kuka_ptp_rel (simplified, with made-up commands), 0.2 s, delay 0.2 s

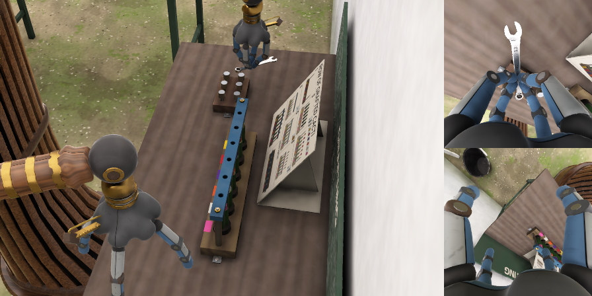R joints 86 94 -82 104 96 -97 -72, 557 -594 380, 0 0 -100, 0 100 0, 195, tips 0 -110 179, 109 0 179, 0 109 179, -109 0 179. L joints 65 83 -104 97 -99 78 23, 662 431 126, -1 0 -100, 98 -20 -1, 5, tips 0 12 178, 14 -2 178, 2 -12 177, -12 4 177. Torso joints 415. Base. Camera 858 -1196 1328, -13 69 -71, 99 17 -2

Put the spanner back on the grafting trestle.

L: PTP_REL {A1 0.43, A2 -1.40, A3 -0.85, A4 -6.11, A5 0.11, A6 -1.72, A7 -4.47}
L: GRIP(0.0)
